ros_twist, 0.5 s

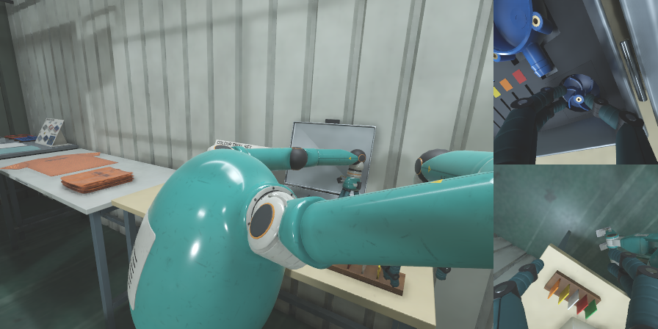R 328 -303 153, 0 0 -100, -96 28 0, 96, tips 0 -57 146, 12 56 147, -12 56 147. L 649 221 34, -15 -8 -99, 99 6 -16, 25, tips 0 21 144, 12 -21 147, -12 -21 147. Base. Camera -191 -605 511, 37 89 -25, 92 -38 1

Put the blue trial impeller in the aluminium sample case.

right_twist: {linear: {x: 0.000, y: 0.000, z: 0.000}, angular: {x: 0.00, y: 0.00, z: 0.00}}
right_gripper: {position: 0.096}
right_thumb: {thumb_x: 0.000, thumb_y: 0.000, thumb_z: 0.000}
right_index: {index_x: 0.000, index_y: 0.000, index_z: 0.000}
right_middle: {middle_x: 0.000, middle_y: 0.000, middle_z: 0.000}
left_twist: {linear: {x: -0.004, y: -0.007, z: 0.078}, angular: {x: 0.01, y: 0.00, z: 0.04}}
left_gripper: {position: 0.031}
left_thumb: {thumb_x: 0.000, thumb_y: -0.004, thumb_z: 0.001}
left_index: {index_x: 0.000, index_y: 0.000, index_z: 0.000}
left_middle: {middle_x: 0.000, middle_y: 0.000, middle_z: 0.000}
cmd_vel: {linear: {x: 0.000, y: 0.000}, angular: {z: 0.000}}
